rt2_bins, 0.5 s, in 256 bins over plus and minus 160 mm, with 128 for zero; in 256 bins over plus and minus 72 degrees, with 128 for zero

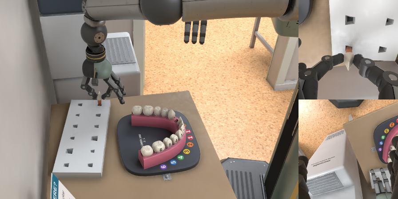R 337 -2 271, 0 0 -100, 0 100 0, 126, tips 0 -75 145, 23 74 147, 0 74 147, -23 74 147. L 630 130 66, 1 -1 -100, 100 9 1, 11, tips 0 16 144, 23 -78 145, 0 -13 146, -23 -78 145. Camera 364 1017 790, 9 -77 -63, -99 -12 2

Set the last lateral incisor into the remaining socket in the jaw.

0 128 128 128 128 128 128 0 128 128 128 128 128 128 128 128 128 128 128 128 128 128 135 128 128 128 255 128 128 128 128 128 128 128 128 128 128 128 128
